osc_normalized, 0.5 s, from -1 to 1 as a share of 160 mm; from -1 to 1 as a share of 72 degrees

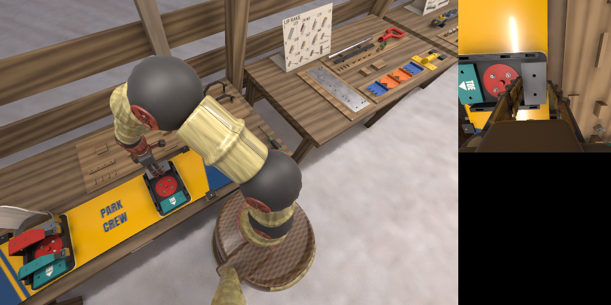R 507 223 73, 1 0 -100, 100 -8 1, 55. Base. Camera 29 156 865, 38 -29 -88, -59 -81 0

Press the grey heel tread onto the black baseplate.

[-0.001, 0.006, -0.071, -0.006, 0.004, 0.000, 0.31, 0.000, 0.000, 0.000]
